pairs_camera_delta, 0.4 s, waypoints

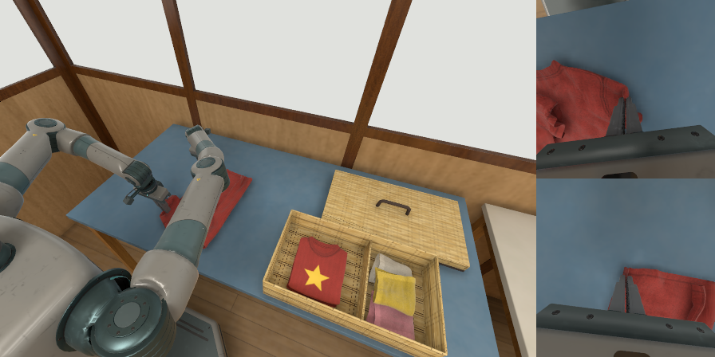R -281 -45 1231, 8 52 85, 93 28 -26, 4. L -445 135 1059, 5 59 80, -93 -28 26, 4. Base. Camera 1658, 1 -69 -72

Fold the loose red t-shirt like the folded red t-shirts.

R: position x=+3 y=-3 z=-4 rotation rx=+0.5 ry=-1.4 rz=+0.7 grip=-4 | L: position x=+4 y=-8 z=-10 rotation rx=+0.6 ry=-0.6 rz=+0.6 grip=-4 | base forward=+0 left=+0 turn_left=+0.0
